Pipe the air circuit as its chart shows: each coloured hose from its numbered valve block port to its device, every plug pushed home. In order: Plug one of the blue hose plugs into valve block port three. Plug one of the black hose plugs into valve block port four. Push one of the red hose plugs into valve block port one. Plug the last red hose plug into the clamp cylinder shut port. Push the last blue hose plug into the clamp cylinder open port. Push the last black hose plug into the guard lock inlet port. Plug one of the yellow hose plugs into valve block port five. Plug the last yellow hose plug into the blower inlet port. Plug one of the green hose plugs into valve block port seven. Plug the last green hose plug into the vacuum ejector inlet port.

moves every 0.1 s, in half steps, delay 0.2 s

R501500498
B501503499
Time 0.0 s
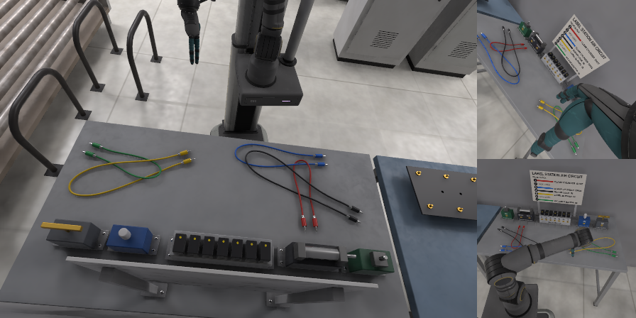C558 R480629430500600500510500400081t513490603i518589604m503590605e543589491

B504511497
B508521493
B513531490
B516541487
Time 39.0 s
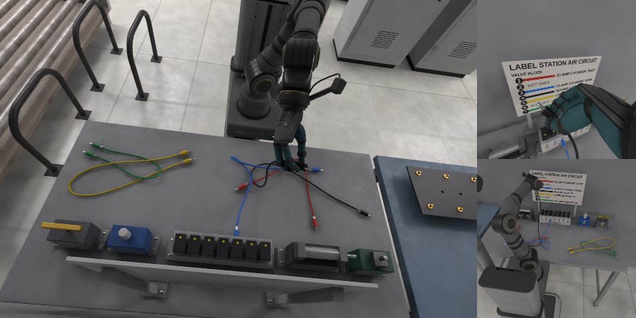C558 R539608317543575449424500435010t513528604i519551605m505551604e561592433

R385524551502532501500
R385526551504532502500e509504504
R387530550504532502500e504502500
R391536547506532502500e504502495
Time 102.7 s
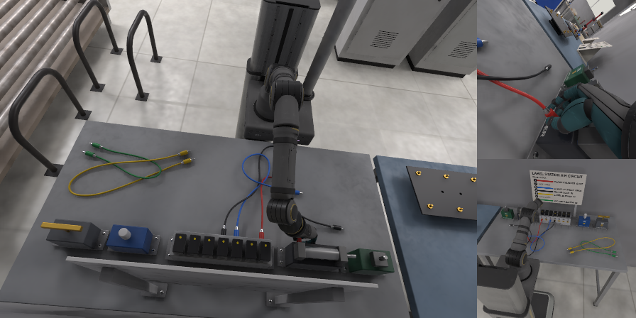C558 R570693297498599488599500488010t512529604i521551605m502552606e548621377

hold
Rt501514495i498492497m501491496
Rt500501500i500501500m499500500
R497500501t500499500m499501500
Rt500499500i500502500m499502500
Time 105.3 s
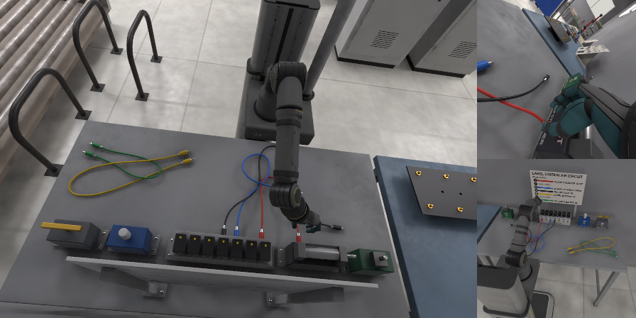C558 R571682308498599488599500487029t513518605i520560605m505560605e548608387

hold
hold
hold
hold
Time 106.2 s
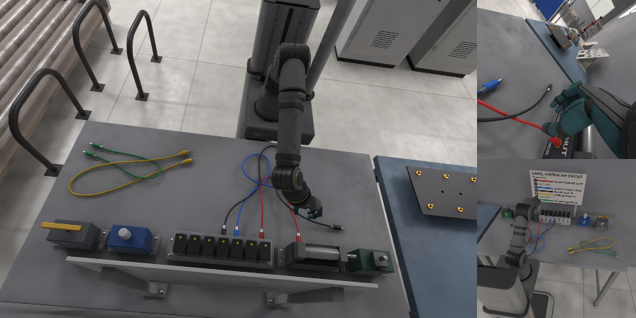C558 R573680314499599488599500487029t513518605i520560605m505560605e551604392

B499552500
B500554500
B500550500
B500541500
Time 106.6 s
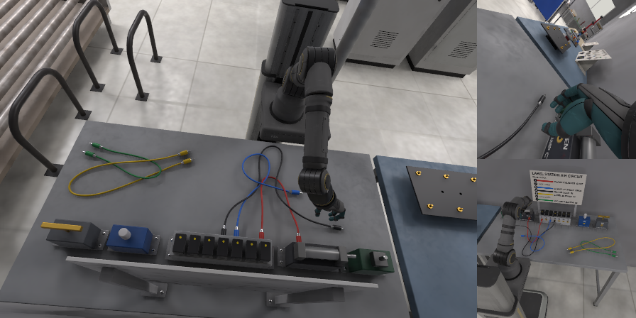C558 R595680313498599488599500487029t513518605i520560605m505560605e572604391

B499527500
hold
hold
hold
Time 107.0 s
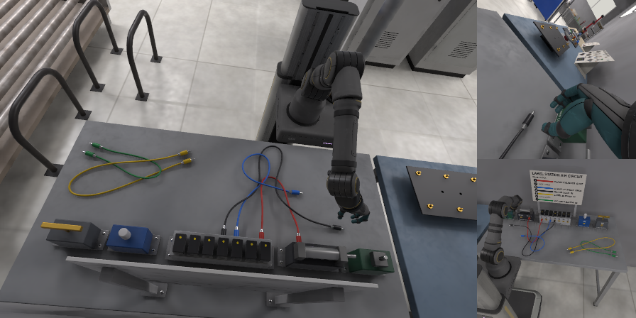C558 R608680312498599488599501488029t513518605i520560605m505560605e584604390

hold
hold
hold
hold
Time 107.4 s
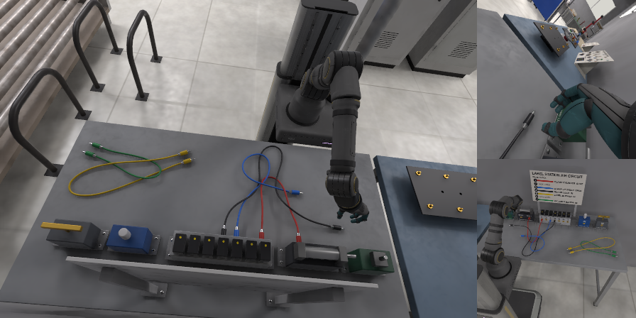C558 R607680312498599488599500487029t513518605i520560605m505560605e584604390

R495498502500504500500
R491498507503510499500
R480498515503522499500
R471496522505532498500
R464496528505540498500
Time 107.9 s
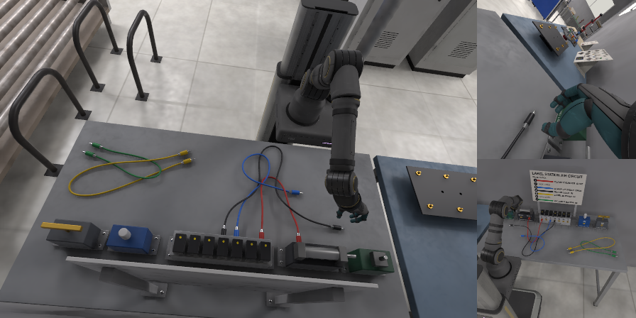C558 R606680313498599489599500483029t513518605i520560605m505560605e584603391

R461494531507546499500
R458494532508548497500
R455494533508548497500
R455496533508548497500
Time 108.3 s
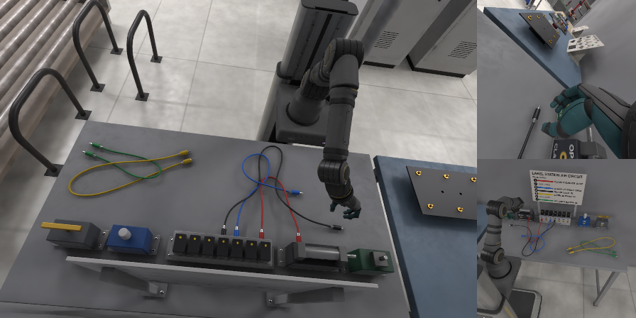C558 R600679317497600493592500461029t513518605i520560605m505560605e584598398

R455496533506548496500
R457498534506550496500
R457498534507550494500
R457498534507550494500
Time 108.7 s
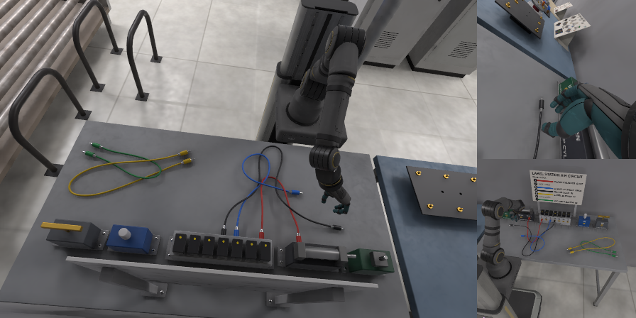C558 R593678323498600497578500438029t513518605i520560605m505560605e585594405

R455500533505548493500
R455500533505548493500
R455500533505548493500
R457500534505550493500
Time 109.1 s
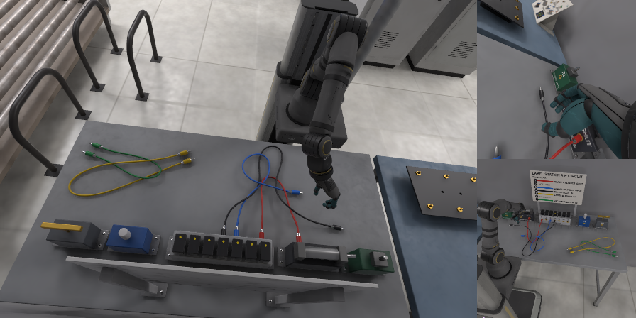C558 R586678328501600500559500419029t513518605i520560605m505560605e586591412

R455500533503550493500
R455504533503550493500
R455508533503548493500
R455514533503548493500
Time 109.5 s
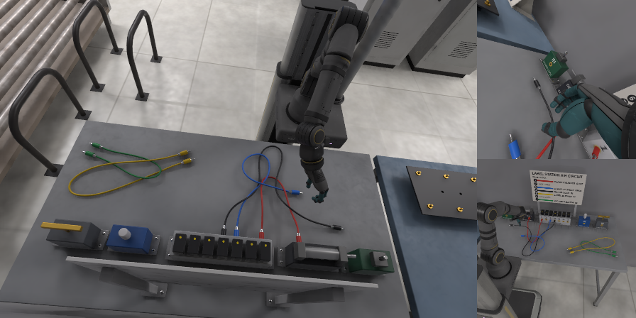C558 R580679333505600502535500407029t513518605i520560605m505560605e587590418

R455520535502548494500
R457524534501548494500
R457530534501548494500
R463536530501542494500
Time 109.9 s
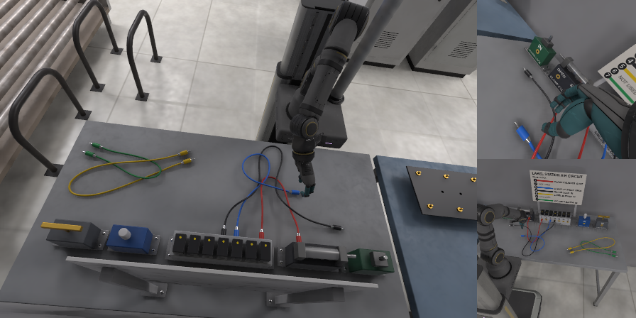C558 R573681339510600501510500401029t513518605i520560605m505560605e588589422

R470544524501534494500
R480542515502522496500
R487536510501512498500
R492524503500506500500
